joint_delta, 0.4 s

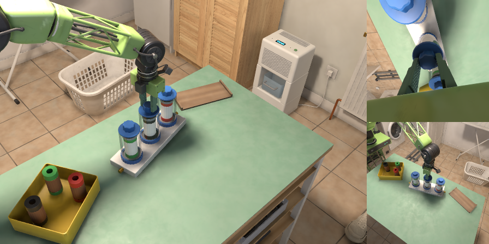R joints 3 46 75 0 59 161, 1005 -45 180, -1 0 -100, 28 -96 0, 36. Torso joints 658. Base. Camera 520 -896 1054, 43 58 -69, 82 -58 3

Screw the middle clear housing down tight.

R499499501495496572512 B500500500
